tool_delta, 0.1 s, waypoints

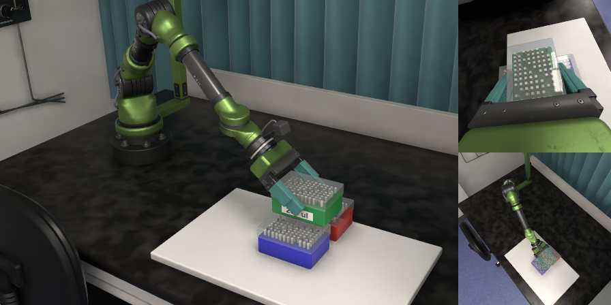R 132 612 1064, 65 62 -44, -56 0 -83, 88. Camera 729, -2 43 90, 100 4 0

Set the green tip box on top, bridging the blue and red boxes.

R496500503500500500506
